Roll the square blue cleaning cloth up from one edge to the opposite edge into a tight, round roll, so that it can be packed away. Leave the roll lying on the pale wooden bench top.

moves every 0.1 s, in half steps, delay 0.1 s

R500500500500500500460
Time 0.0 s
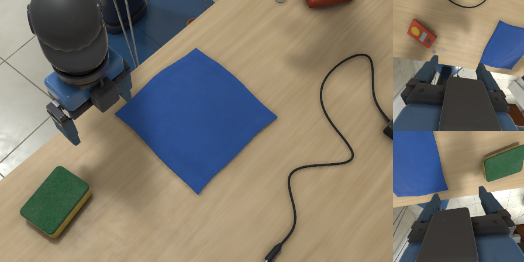C564 R475655329500600500432500427094e462607407 L554629386500600500432500427094e540595461

R504500505500494500460
R509500514498482501460
R515504522496470499460
R520506529496462499460
R524506537496452499460
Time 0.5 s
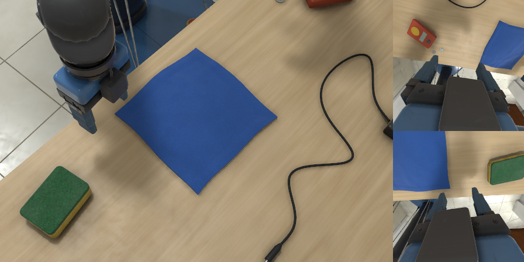C564 R478655333500600498448498414049e462608412 L554629386500600500432500427094e540595461

R528508542496444499469
R531512545494440500500
R534514548494436500500
R534516550494434500500
R534518548494434500500
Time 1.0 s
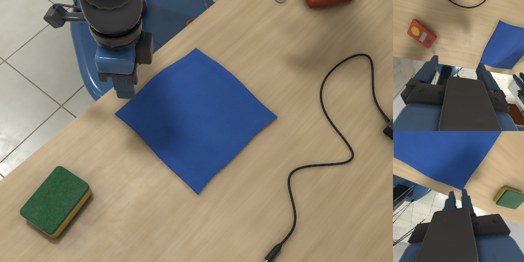C564 R487659346503600493505493400018e460611425 L554629386500600500432500427094e540595461

R531522545494436500500
R528524542494440500500
R526526536496444499500
R522526531496450499500
R516524524496460499500
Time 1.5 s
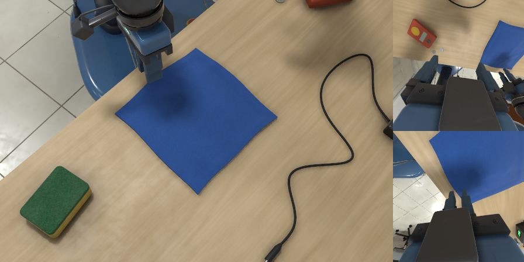C564 R494665356507599490554488417018e457611433 L554629386500600500432500427094e540595461

R511520515497470499500
R505514509499482498500
R501506504
R501500502500498500500
R500498500
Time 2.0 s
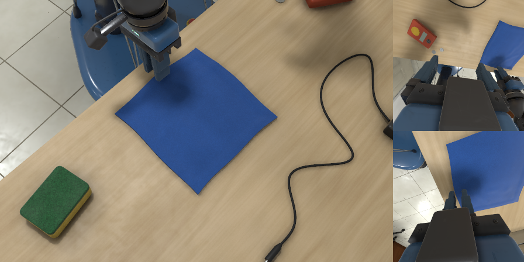C564 R497669359510599490569486429018e456611436 L554629386500600500432500427094e540595461

hold
R499508504
R501522510
R501528510
R501528504
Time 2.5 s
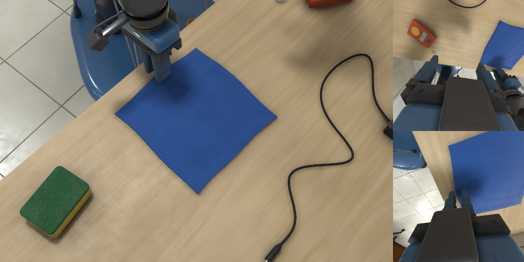C564 R497672360510599490570486430018e455611437 L554629386500600500432500427094e540595461

R500522500
R500514500
R500508500
hold
hold
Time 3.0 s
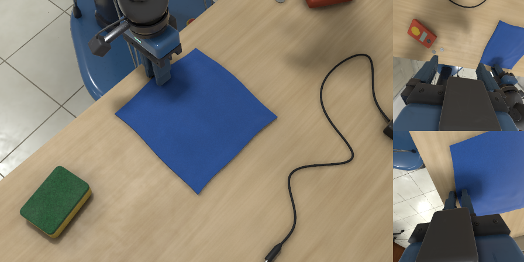C564 R497676360510599490570486430018e455611437 L554629386500600500432500427094e540595461

R500508500500500500497
R502506499
R503502497
R503500497503500501500
R503500497506500505494
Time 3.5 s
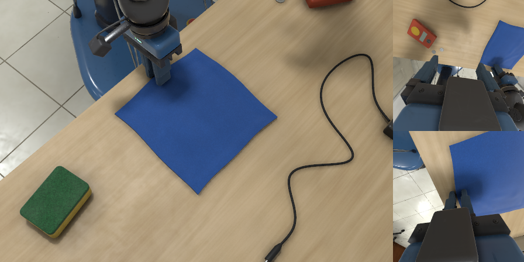C564 R497676360509599491570487430015e455611437 L554629386500600500432500427094e540595461

R503498497507500508500
R501498497509500510494
R500498500509500510495
R495502506509500510500
hold
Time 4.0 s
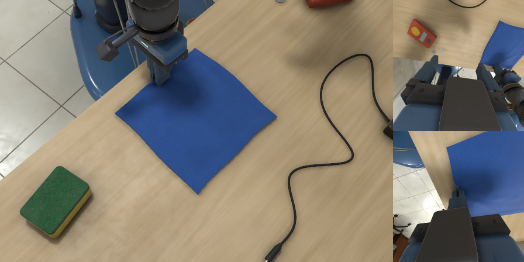C564 R498675360501600498570497429004e458611431 L554629386500600500432500427094e540595461

hold
hold
R499502503503500501500
R501494497506500505500
R506484494509500508500
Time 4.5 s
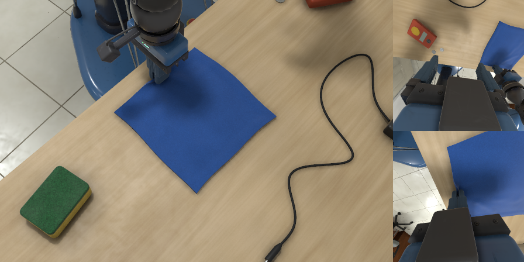C564 R497674360499600501570501429004e459611430 L554629386500600500432500427094e540595461

R513476488510500512500
R518472484512500513500
R521472479512502513500
R525474473512500513500
R530482470512500511500
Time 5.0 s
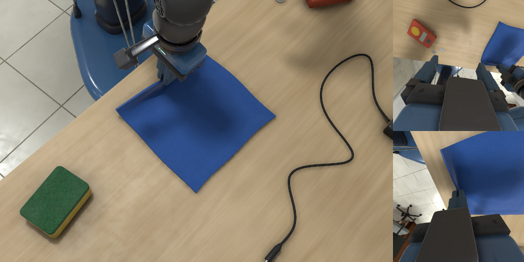C564 R502668355488599511569516430004e466609419 L554629386500600500432500427094e540595461

R534488466511500509500
R534498466509500510500
R534506466509500510500
R530512470509500510500
R526516475509500508500
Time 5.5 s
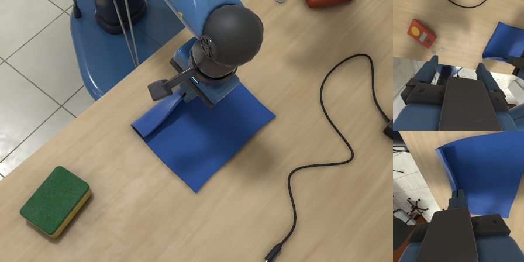C564 R511667346479595522567530432004e478603401 L554629386500600500432500427094e540595461

R521518481506500506500
R516514484506500506500
R508508491
hold
hold
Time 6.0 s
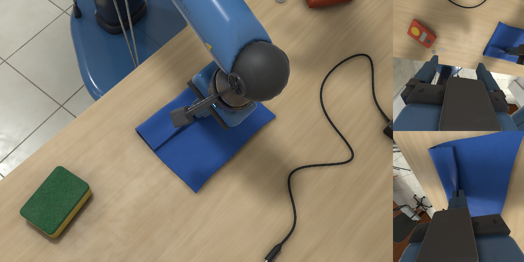C564 R515671342473593527565538434004e487594389 L554630386500600500432500427094e540595461

hold
hold
R500500500500500500513
hold
hold
hold
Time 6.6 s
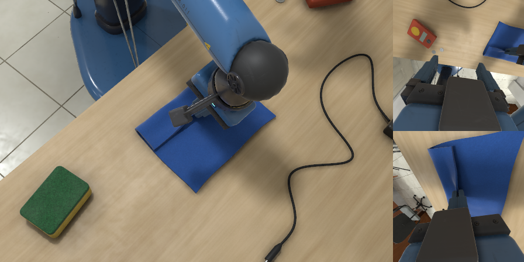C564 R515671342474593527565538434004e487594390 L554629386500600500432500427094e540595461

hold
hold
R502496499497500499514
R503486497491500490500
R503474497484502484540
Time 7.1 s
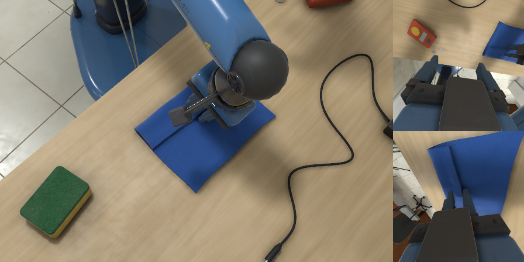C564 R515670341475594525566535433031e485596392 L554629386500600500432500427094e540595461

R497476505486516490540
R491486511489534497540
R484490517489554499535
R480490523487568500500
R473492527485578500500
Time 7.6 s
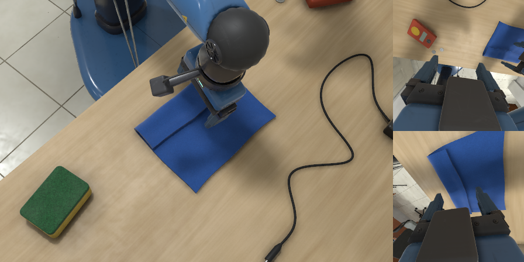C564 R513665344488598518542521412094e476603402 L554629386500600500432500427094e540595461

R470496530485586500500
R470502532484590501500
R470508530484588501500
R472514525485582500500
R477516522487572500500
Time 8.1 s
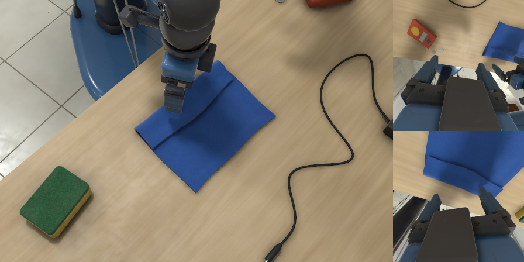C564 R506665352498600509470508405094e467609416 L554629386500600500432500427094e540595461

R482514516489558499500
R487512510492542500500
R492506507496522501500
R499502503498506501500
R500500500
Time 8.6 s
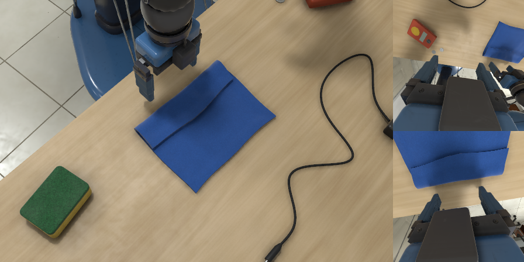C564 R501669356500600500429500429094e462611425 L554629386500600500432500427094e540595461

R500500500500500500500
R500502500
R502514499
R505528496
R505530494
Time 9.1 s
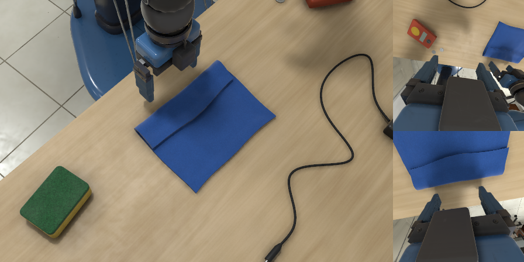C564 R502670355500600500429500430094e462611425 L554629386500600500432500427094e540595461

R505524494
R506512494
R510502491
R512492490
R513486488
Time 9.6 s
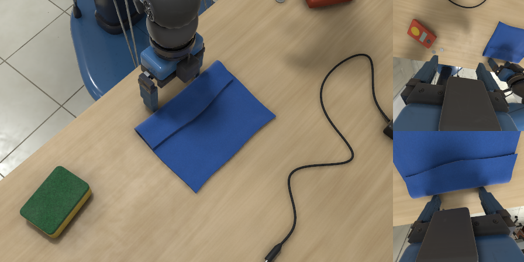C564 R503675353500600500429500430094e463610422 L554629386500600500432500427094e540595461

R515482487
R515482487
R514484485
R516486483
R519492481
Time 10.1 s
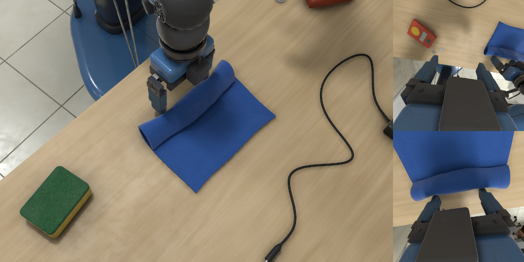C564 R507671350500600500429500430094e466609418 L554629386500600500432500427094e540595461

R521496479
R523498478
R523500478
R523502478
R524500476
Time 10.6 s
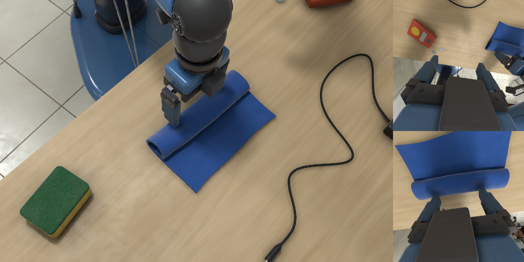C564 R513670344500600500429500430094e471607411 L554629386500600500432500427094e540595461

R522500476
R519498481
R508488493
R495482506
R481484519
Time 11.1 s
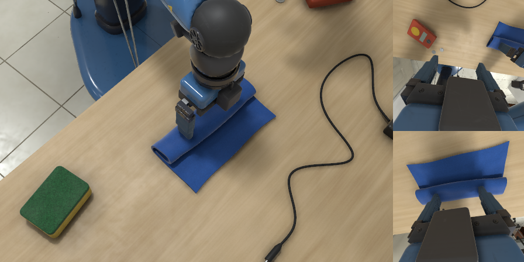C564 R518669339500600500429500430094e475605406 L554630386500600500432500427094e540595461

R473488527
R470496530
R473504527
R484504516
hold
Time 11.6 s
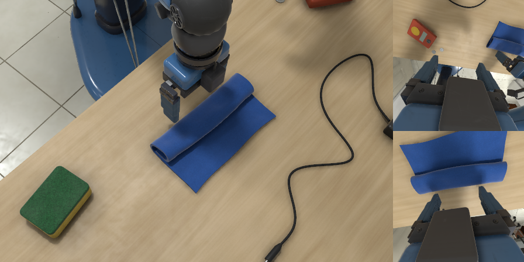C564 R512667345500600500429500430094e469608413 L554629386500600500432500427094e540595461

hold
hold
R490518509
R484534516
R491536511
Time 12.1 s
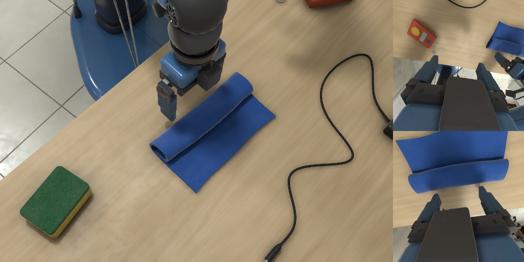C564 R510669347500600500429500430094e468608415 L554630386500600500432500427094e540595461

R500530500
R506518494
R510504491499500498500
R511494488491500492500
R511490488484500484500
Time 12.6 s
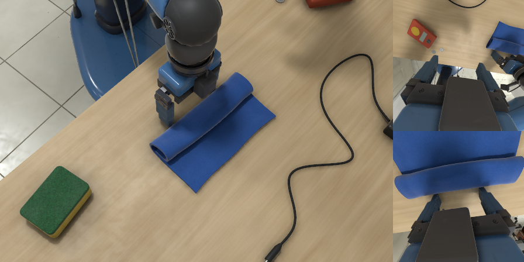C564 R511676346501600499429500430094e468609415 L554630386500600500432500427094e540595461

R512488490481500479500
R513488488478500477500
R516488484476500478500
R517490482476500478500
R521490479479500479500
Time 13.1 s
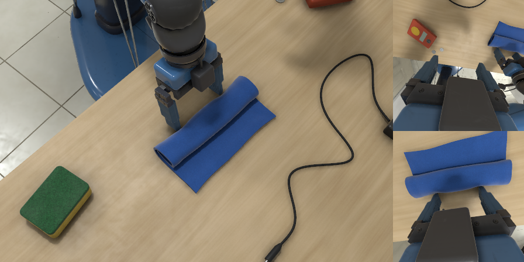C564 R514673343518596481429500430094e463610423 L554629386500600500432500427094e540595461

R523492478484500484500
R521492479491500490500
R521494479
R521494481
R521492481
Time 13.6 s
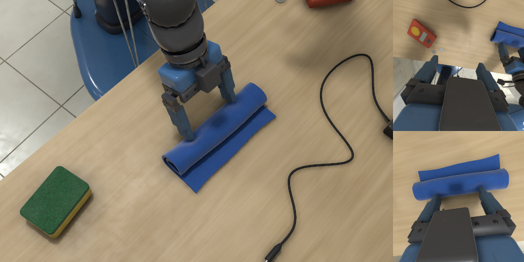C564 R520671337530591470429500430094e463610424 L554629386500600500432500427094e540595461

R519494481
R516494484
R508496491
R503498497
hold
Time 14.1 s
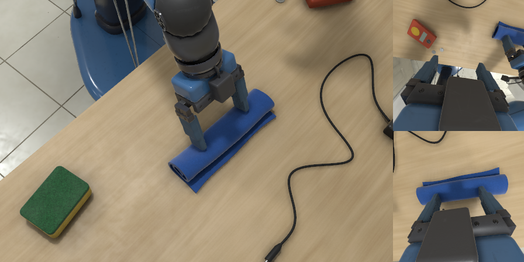C564 R524669332530591470429500430094e466609419 L554629386500600500432500427094e540595461

hold
R497496503495510506500
R494494508491520511500
R493496511495524506500
R493502513503528495500
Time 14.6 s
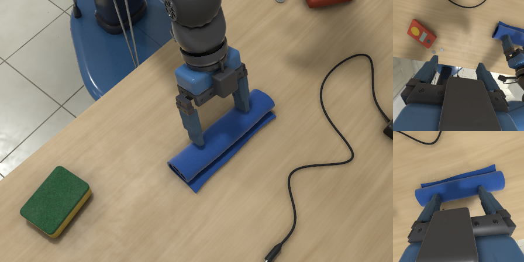C564 R524669334521591463421494439094e466610421 L554630386500600500432500427094e540595461

R493506513507528489500
R495508510510526484500
R497510505512518479500
R499510503512510477500
R502508499508498485500
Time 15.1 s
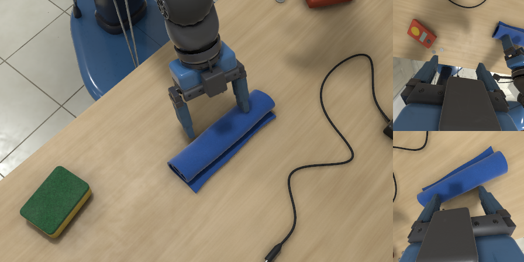C564 R523671336527590466411511456094e464610423 L554629386500600500432500427094e540595461

R503502497504486492500
R497496499503480491500
R493494504507478489500
R490496507503474495500
R488500508497470503500
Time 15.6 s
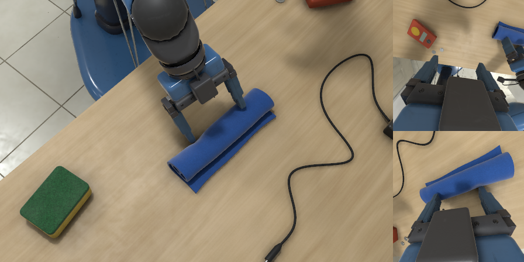C564 R522671336540588477420522444094e463610421 L554629386500600500432500427094e540595461

R488506508493470511500
R491508505488474514500
R493510504482484516500
R496510501480492517500
R500506500487504512500
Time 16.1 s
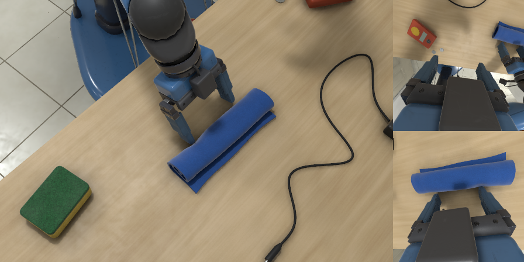C564 R519673338535590475433506426094e463610422 L554630386500600500432500427094e540595461

R505502496495512506500
R510494493498510501500
R511488488
R512488486
R514490485
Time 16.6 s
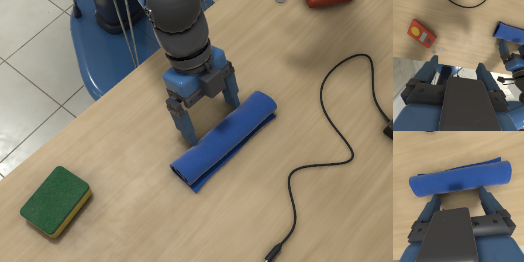C564 R521672336530590469429500430094e463610423 L554629386500600500432500427094e540595461

R516490484
R516490484
R518492484
R519496481
R517498482
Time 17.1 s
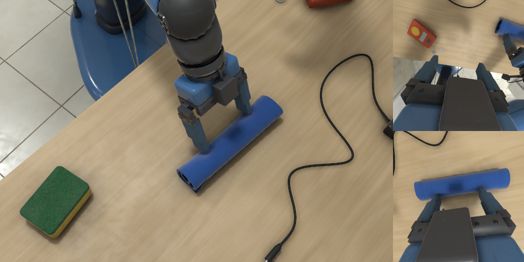C564 R526670331530590470429500430094e467609417 L554629386500600500432500427094e540595461

R517496482
R516496484
R516496484
R516496484
R516496484
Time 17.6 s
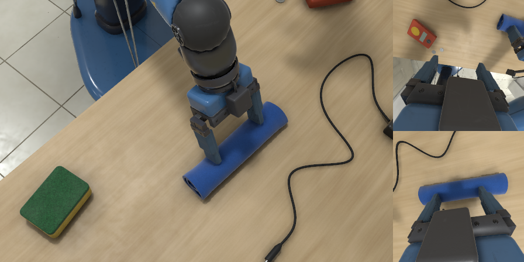C564 R531669326530590469429500430094e471607412 L554629386500600500432500427094e540595461

R510496491
R503498497
hold
hold
R499496503
R499496503
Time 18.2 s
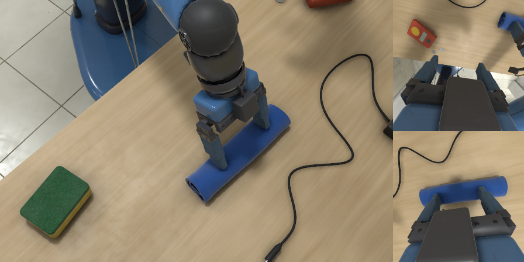C564 R532669324530590469429500430094e472606409 L554629386500600500432500427094e540595461

R497496503
R497496503
R497494503
R497494503
R497494503
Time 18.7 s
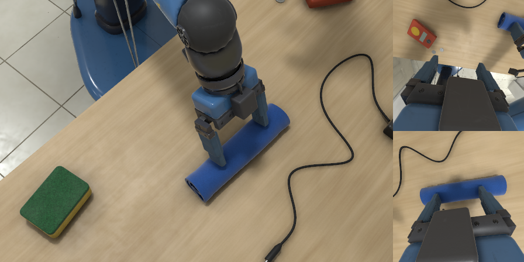C564 R532668325530590470429500430094e472607410 L554629386500600500432500427094e540595461

R497494503
R497494503
R495494506
R494490506
R494486506
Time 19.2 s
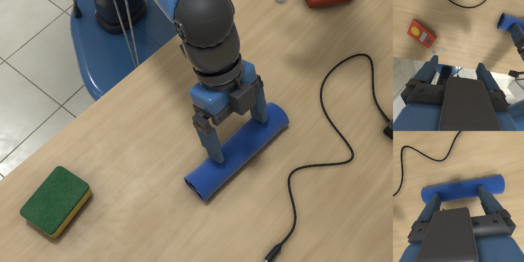C564 R531666326530590469429500430094e471607411 L554629386500600500432500427094e540595461

R492476509
R490466509
R487452512
R484442517
R483436518
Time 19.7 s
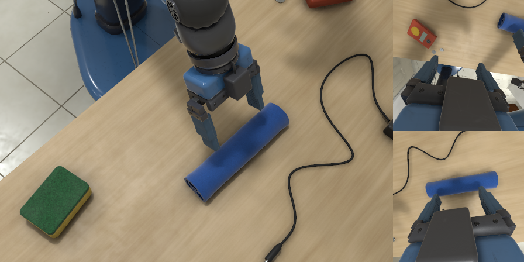C564 R528658329530590469429500430094e469608415 L554629386500600500432500427094e540595461

R482438516
R486448515
R488462510
R495480504
hold
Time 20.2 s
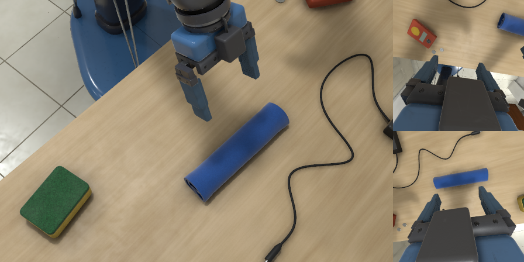C564 R524643333530590469429500430094e467609417 L554629386500600500432500427094e540595461

hold
R500500500
hold
hold
hold
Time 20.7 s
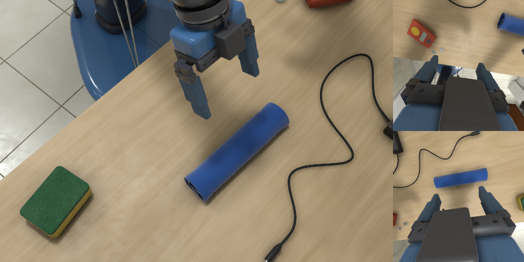C564 R524642333530590469429500430094e467609417 L554629386500600500432500427094e540595461

hold
hold
hold
hold
hold
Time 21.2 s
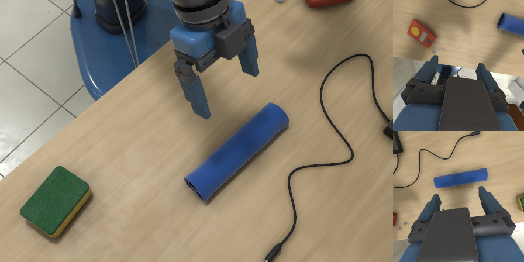C564 R524642333530590469429500430094e467609417 L554629386500600500432500427094e540595461

done
